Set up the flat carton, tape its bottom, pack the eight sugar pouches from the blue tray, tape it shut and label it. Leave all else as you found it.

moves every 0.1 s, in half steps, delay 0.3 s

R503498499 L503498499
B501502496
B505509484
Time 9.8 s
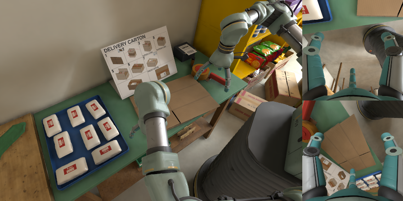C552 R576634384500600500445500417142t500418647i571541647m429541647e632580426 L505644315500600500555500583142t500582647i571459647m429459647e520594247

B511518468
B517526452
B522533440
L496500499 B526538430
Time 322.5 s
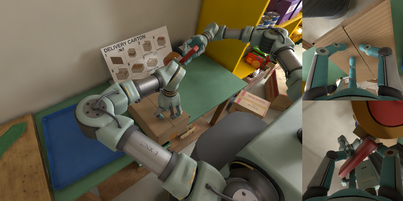C552 R541622413429510430562556445056t500496643i538532647m453526646e640604411 L521656350499600502419500441040t500528645i524487645m475486646e470590301

R362466482466522488500e405492487 L498512493529500502500
R365472469474518491500e406492483 L498514493527500501500
R368482453482514491500 L498516495525500502500
R371488439487510493500 L499516496521500501500
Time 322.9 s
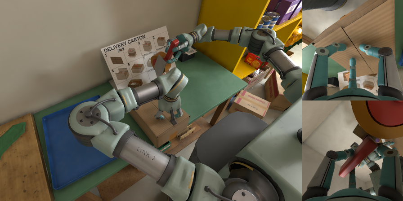C552 R520616412421502438558539428056t500496643i538532647m453526646e627604410 L521655349498599516419508441042t500528645i524487645m472484647e467591297

R376496432491508495500 L499518497515502501500
R386496434493506495500
R401498439493504495500 L500518500504500499500
R427496455 L499518502
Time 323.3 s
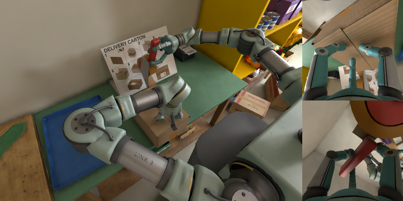C552 R499614405417500444554528421055t500496643i538532647m453526646e613603408 L520655348496596528419514443042t500527644i524486644m472484647e465592293

R449498469496502499500
hold
R488498492
hold
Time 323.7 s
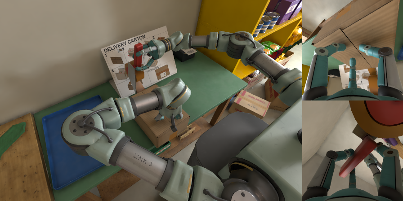C552 R484614396416500445553524419055t500496643i539531647m453526646e600604403 L520655348496595530419515443042t500527644i524486644m472484647e465592292

R501496498
hold
hold
R508508496496500499500
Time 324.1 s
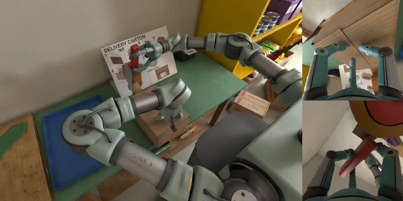C552 R482614395416499446553523418055t500496643i539531647m453526646e597605402 L520655348496595530419515443042t500527644i524486644m472484647e465592292

R511518493495500496500
R512524491493500495500
R511518493492502493500
R508512494486502486500
R506506494480502480500
R504504495471502475500e494474498
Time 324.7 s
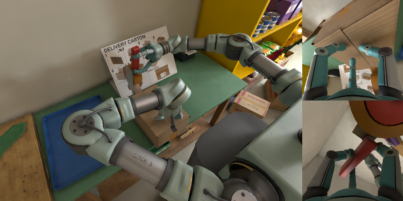C552 R483616394416499446553520418055t500496643i539531647m454527646e598606403 L520655348496595530419515443042t500527644i524486644m472484647e465592292

R504502495468502471500
R504502495465502468500i491488498
R505500493465500468500i493492499m502485500
R504498495471500473500i496496499m500483499
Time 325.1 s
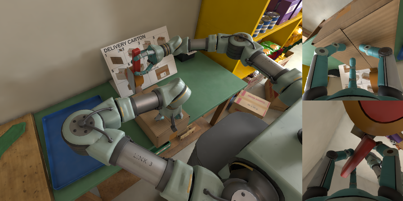C552 R483618393415501447553508416055t500496643i540527647m455530646e600605403 L520655348496595530419515443042t500527644i524486644m472484647e465592292

R504496495479500482500i499499500m497483500
R504494495487500489500i495493498m494484500
Rm492484500
hold
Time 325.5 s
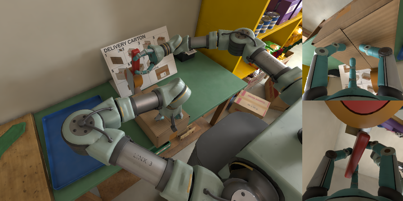C552 R484619393415506447552486416050t500492645i534519646m461535646e599600403 L520655348496595530419515443042t500527644i524486644m472484647e465592292

hold
hold
hold
R506496496492496493500
R506496494491494490500
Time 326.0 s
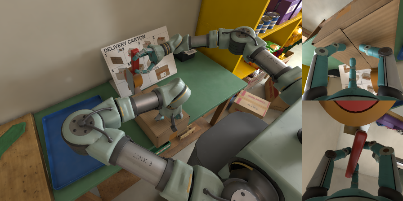C552 R484619393415507447551482416049t500490646i532515645m462535646e599599403 L520655348496595530419515443042t500527644i524486644m472484647e465592292

R510490491
R510482489493494491500
R510470489
R510460489496498494500
R512454485499498497500
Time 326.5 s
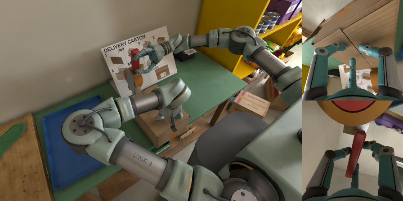C552 R484618393416508446552480417049t500489647i532514645m463535646e599598402 L520655348496595530419515443042t500527644i524486644m472484647e465592292

R516450480504500501500
R520452473508498507500
R525456464511498510500
R532462458517498512500
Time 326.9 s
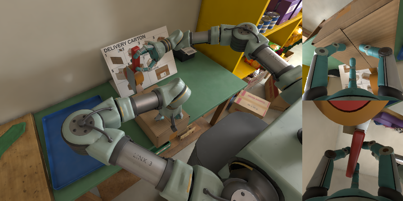C552 R485614391417509445553480417048t500489647i531513645m464536646e600594402 L520655348496595530419515443042t500527644i524486644m472484647e465592292

R536470451520500516500
R540476446524500517500
R541482445525500520500
R539488444525498520500
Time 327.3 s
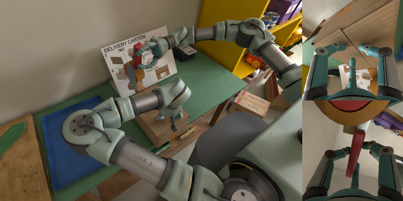C552 R488608387417509445554490416048t500489647i531513645m464536646e605590404 L520655348496595530419515443042t500527644i524486644m472484647e465592292

R538492448524498517500
R536498451521498514500
R534500453515500512500
R533502455510500508500
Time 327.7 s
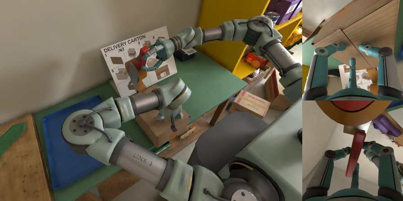C552 R494605380415508447553509416048t500489646i531514645m463535646e613590406 L520655348496595530419515443042t500527644i524486644m472484647e465592292

R533502455506500506500
R533502455
R533504456500498500500
R524508468i500495499m494484500
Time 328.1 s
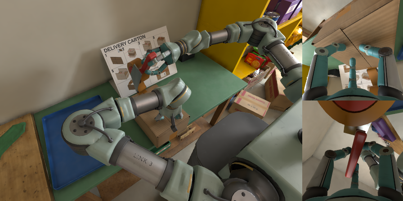C552 R499604373415507448552522418048t500489646i531515645m462535646e619593408 L520655348496595530419515443042t500527644i524486644m472484647e465592292

Ri500494499
hold
hold
Rm495484500
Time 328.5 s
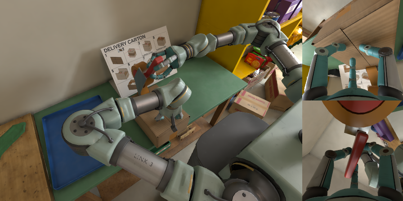C552 R504604366415506448552526419048t500490646i530517645m460534646e623594409 L520655348496595530419515443042t500527644i524486644m472484647e465592292

hold
L499514502
R500506500497500497500 L497494501
L494468498503500497500e495482479
R501506498499500497500 L479444488507496486500
R503508497 L465428473513490471500t500503501
R505508493 L450442457514484460500i502499500m499499500
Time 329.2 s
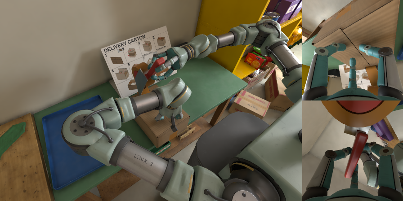C552 R504604365415505447552526419048t500490646i530516645m460534646e623594409 L520655348496595530419515443043t500528645i524486645m472484647e465592292

L438468448514480454500i501499500
R502508494 L431494443512480453500
R504508495499500497500 L431510443511478451500
R510512489504500501500 L434520447510478453500
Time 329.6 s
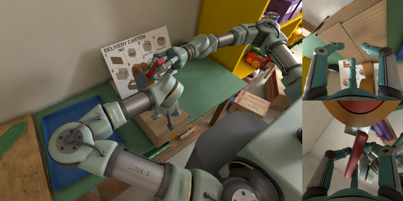C552 R505604365415505447552527419048t500490646i530517645m460534646e624594409 L517647346506594534424526441048t500532647i528484646m472484647e460592280

R518518479507500505500 L441528451510480455500
R526524469512500508500 L459544466507486469500
R531530460516500510500 L481558483504492482500
R534536457519500513500 L501560498
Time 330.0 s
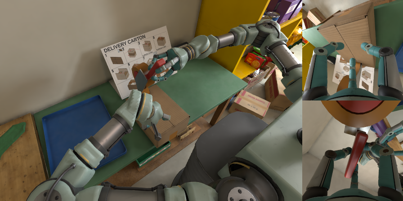C552 R505604364415506447552528419048t500490646i530516645m460534646e624595409 L507647338525587542440548436050t500532647i528484646m471483647e456603253

R535542455519500513500 L513554507e499514510
R534542459519502513500 L514542507e498510512
R531540462516502510500 L509532505
R523532472513500507500 L504522501
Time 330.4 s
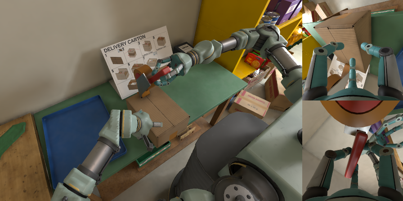C552 R509607358415505448550539422048t500490646i530516645m460534646e626600410 L502654334534582547452557434050t500532647i528484646m471483647e457610241

R515526482507500505500
R509518493 Lm500503500
Li501504502
Li501505502m500505501
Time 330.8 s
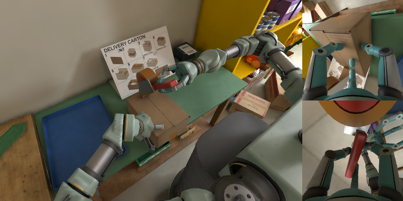C552 R514612352414503449545552427048t500490646i530515645m461535646e628608411 L503658334534581548452558435051t500532647i528481646m471481646e457611241

hold
Li501506502m500506501
hold
Li501506502
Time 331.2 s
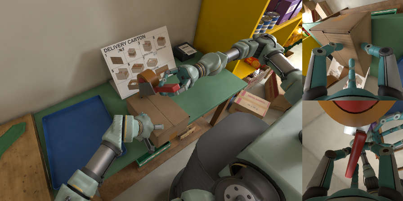C552 R515614351414503449544555429048t500490646i530515645m461535646e629610411 L503659334534581548452559435052t500532647i528481646m472481646e457611241

L505518504i501507502m499506501
L504518506m499507501 B498500500
L501520509 B497500500
R501506503 L500520511i501507501 B495500500
L498520512m499507500 B495500500
L497520514 B493500500
L495520515i502507501 B492500500
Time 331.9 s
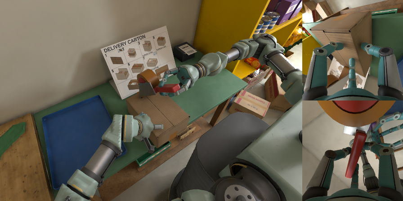C552 R515614350414503449544555429048t500490646i530515645m461535646e629610410 L503658334535580548452559435050t500532647i528482647m472482647e458611241

L493520519i502508501m499507500 B491500500
L493520521 B490500500
L490520522m499508500 B489500500
L487520523 B487499500
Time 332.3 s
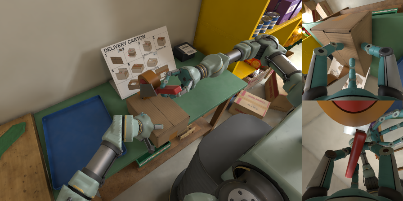C552 R516614349414503449544555429048t500490646i531515645m462536646e631610408 L503658334535580548452559435050t500532647i528482646m472482647e459611240

L487520525i503508501 B487499500
L486520527m500508499 B486500500
L485522529i504508501 B485500500
L483522530i505508501 B484500500
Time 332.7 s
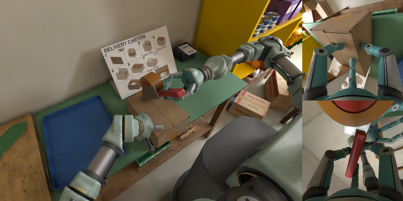C552 R519614345414503449544555429048t500490646i531515645m462536646e633610405 L503658334534580549452560435050t500532647i527483646m471483647e461611239

L480522531 B483500500
L482520532i506508501 B483500500
L480522533m502508499 B482499500
L480520533i507509502 B482499501
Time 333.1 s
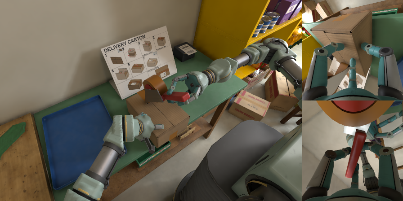C552 R522614340414503449544555429048t500490646i531515645m462536646e637610400 L503658334534580549452559435050t500532647i526483646m470483647e464612238

L479520535m503508499 B482500501
L479520535i508509502 B482500500
L477522534i509509502m504508499 B481500500
L477522534i510508501 B481500500
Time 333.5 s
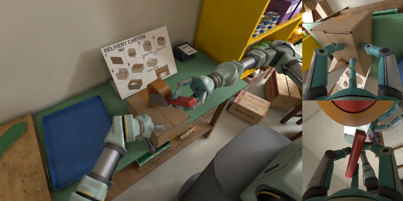C552 R527614335414503449544555429048t500490646i531515645m462536646e641610394 L503658334534580549452559435050t500532647i526483646m470483647e468612237

L479522535 B481500500
L480522533i510509501m504508498 B481499500
L480522533i510509501m504508498 B481499500
L480522531i511509501 B482500500
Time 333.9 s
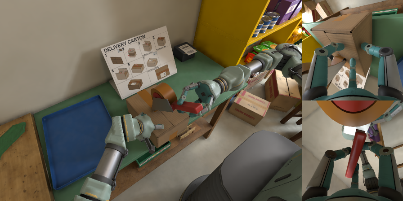C552 R531614329414503449544555429048t500490646i531515645m462536646e645610388 L503658334534580549452559435050t500532647i526483647m470483647e472612236

L480520531m505508498 B482500500
L480520531i512509502m505508498e505498546 B483500500
L481520529m505509498 B483500500
L484520528i512510502 B484500500
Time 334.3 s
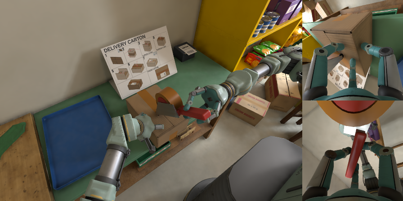C552 R535614323414503449544555429048t500490646i531515645m462536646e649610383 L503658334534580549452559435050t500532647i526483646m470483647e477613235

L484520528 B484499500
L484522526i513510501m505508498 B485499500
L487522525 B486500500
L487522523 B487500500
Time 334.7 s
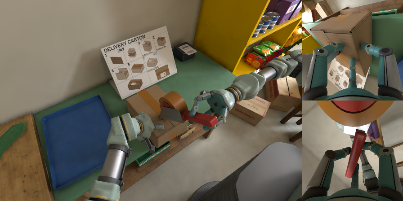C552 R539614317414503449544555429048t500490646i531515645m462536646e653610377 L503658334534581549452559435050t500532647i527483646m471483646e481612235

L489522519m505508499 B487500500
L490522517i513510502 B488500500
L494522517m504508499 B490500500
L495522513 B491500500
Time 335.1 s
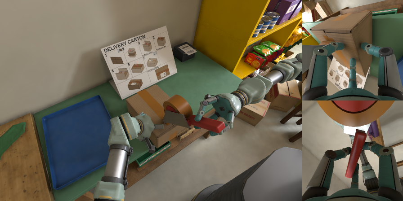C552 R543614313414503449544555429048t500490646i531515645m462536646e657610373 L503658334534581549452559435049t500532647i528483646m472484646e485612235

L495522513i514510501 B492500500
L497522509 B493500500
L500522506 B495500500
L501522504m503507499 B496500500
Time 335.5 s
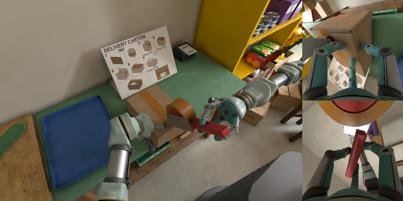C552 R545614309414503449544555429048t500490646i531515645m462536646e659610369 L503658334534580549453559435049t500532647i528484647m472484647e489612236

L501522503 B497500500
Li513509501
Lm501506499
hold
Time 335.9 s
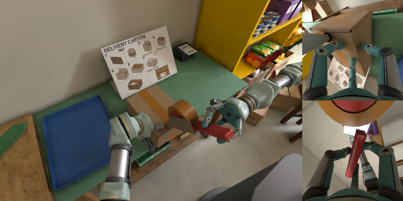C552 R546614307414503449544555429048t500490646i531515645m462536646e660610367 L503658335534581549453559435049t500532647i529484647m473484647e490612236

Li512509501
Li511509501m500506499
Lm499506499
Lm499505499
Lm498505499
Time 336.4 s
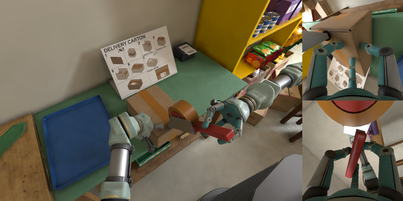C552 R547614307414503449544555429048t500490646i531515645m462536646e661610367 L503658335534581548453559435049t500532647i530484647m474484646e491612236

Li510509501
L508522496m498505500
Lm498504500
Lm497504500
hold
Li510509501m497504501
R501498498500500500500 L500500500500500500500
R505498493 L500504500i509508501m496503501
R511500487501500503500 L500508500m496503501
R519516477510500508500 L503516497
R523534470524500517500 L506520496i505506501m497501501
R525548466536500525500 L506522496i504506500m497500501
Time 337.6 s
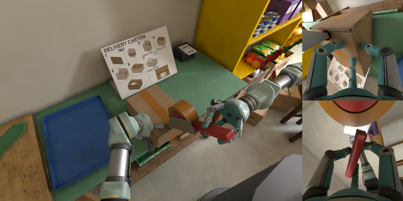C552 R547614307414503449544556430048t500490646i531515645m461535646e661610367 L502658335535580549453560435050t500532647i532485647m472486646e491612236

R524556468540500529500 Li503506500m497500501
R523558472540500529500
R522558474540500529500 Li502507500m498501501
R521556471540500529500 Lm498501501
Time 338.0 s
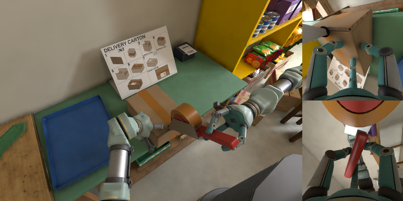C552 R550617303414501449539566436048t500491646i530517645m460534646e662615367 L502658335535580550454560435051t500532647i532484647m471485646e491612236

R522554469540500529500 Li501508500
R522556469539500529500i500490499m497487500 Li500508500
R524558468537500528500m498488500 Li499508500
R524558468537500528500t500516491m499489500 Lm498501501
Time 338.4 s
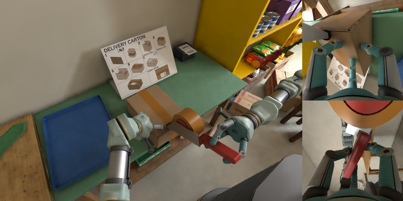C552 R553626298414498449526585453048t500491645i530519645m458532646e663626365 L502658335535579550454561435052t500532647i532483647m471484646e491612236

R524560468537500528500t500515492 Li498508500
R529564461536500525500 L506518500i497508500
R534570453532500524500
R537580450531500522500 Li496509499
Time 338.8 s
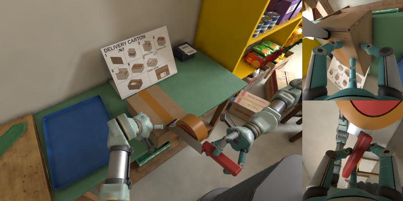C552 R556635294414496448512595472048t500492645i529522645m456530646e665637363 L502658335535579550454561435052t500532647i532483647m471484646e491613236

R533588455527500520500 Lm498501501
R522590468525500520500m502493500 Li495509499
R513588481522500516500t500512493i505481499m505496499 Lm499501501
R506572489517500512500m506495499 Li494509499
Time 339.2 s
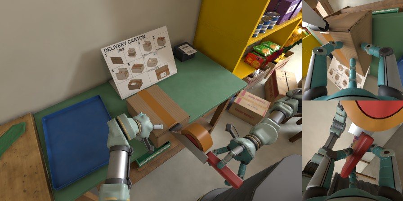C552 R561646287415494448499599490048t500493645i527524645m455527646e669648358 L502658335535579550454561435052t500532647i532483647m471484647e491613236

R504554495514500509500t500512494m506494499
R503530499m506493499 Li493509498
R502514501507500505500i506481499 Lm500501501
Li493509498
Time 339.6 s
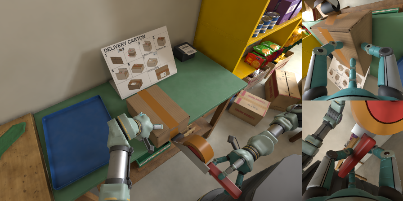C552 R564660283416493447491600501048t500493645i526528645m455523646e675664348 L502658335535579550454561435052t500532647i531483647m470483647e491613236

R500498500 Li492509498
Lm501501500
Li492509498
Li491509498
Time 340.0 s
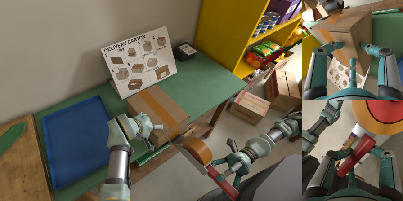C552 R564664283416492447488599504047t500493646i525527645m456522646e677669344 L502658335535579550454561436052t500532647i531483647m470483647e491613236

Lm502502500
R502496501505502504500 Li491509497
R504496501509502505500 Li490510497
R506496502512502508500 Lm503502500
R506496502514502509500
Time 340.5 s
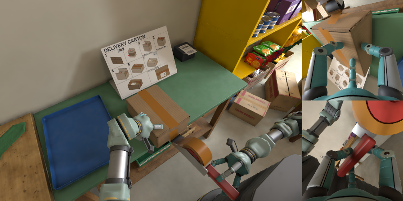C552 R564664283416492447489599504047t500493646i525527645m456522646e677669344 L502658335535579549454561436052t500532647i530483647m470483647e491613236

R506496502514502509500 Lm503503499
R506496502514502509500 Li490509497m503503499
R504496501514502507500 Li489509497
R501494503513500507500 Lm504503499
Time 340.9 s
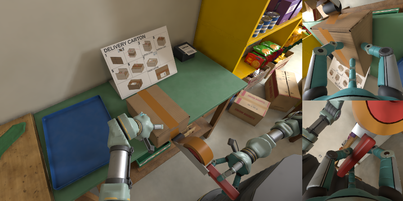C552 R565664283415492447486599508047t500492646i525527645m456522646e678669344 L503658335535579549454561436052t500532647i530483647m470482647e491613236

R499494502511500506500 Lm504504499
R499494502510500508500
R499494502
Li489510498
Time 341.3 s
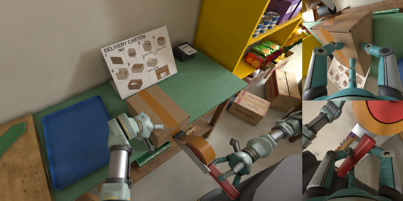C552 R565664283415493448483597514047t500492646i525527645m456522646e679668344 L503658335536579549453561436051t500532647i529483646m471482647e491613236

hold
hold
Lm504505500
Lm504505499
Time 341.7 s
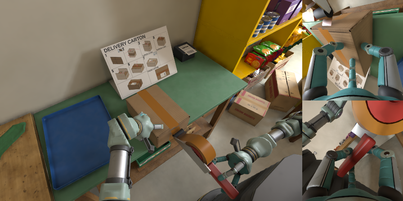C552 R565664284415492447480596517047t500492646i525527645m456522646e679669344 L503658335536579549453561436051t500532647i529483646m471483647e491613236

hold
R500496500 Li491510497
R497492503502500501500
R491490507500500500500
R485490518
R483492519500500500500 Lm503505499
R488494517
hold
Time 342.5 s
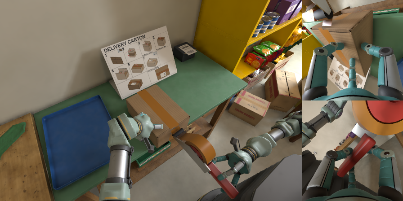C552 R565663284415492447480597517047t500492646i525527645m456522646e678668345 L503658335536579549453561436049t500532647i528484647m472483647e491613236

hold
Li492509497
hold
hold
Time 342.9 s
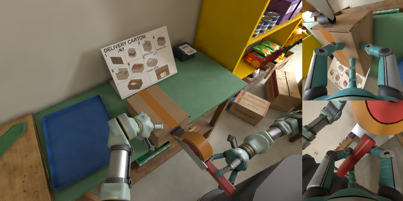C552 R563663286416492447481597516046t500492646i525527644m456521646e677668345 L503658335536579549453561436049t500532647i528484646m472483647e491613236

R497498503 Li493509498
R496500505 Lm502505500
R496506505
R497512508
R498522506
R498526506
R498530506 Li494509498
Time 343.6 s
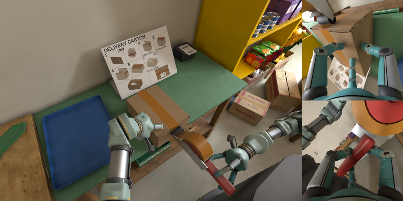C552 R563663287416492447481597516046t500492646i525527644m456521646e677669344 L503658335535579549453561436049t500532647i528484646m472483647e491613236

R498530506
R498526506
R496518505 Lm501505499
Li494509499
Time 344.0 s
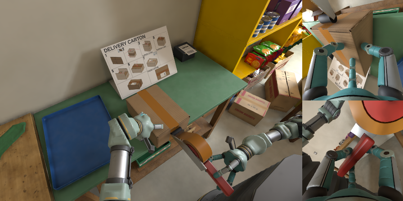C552 R563667287416492447481597516046t500492646i525526644m456522646e679673340 L503658335535579550453561436049t500532647i528484646m472483647e491613236

hold
R498500506 Li495509499
hold
hold
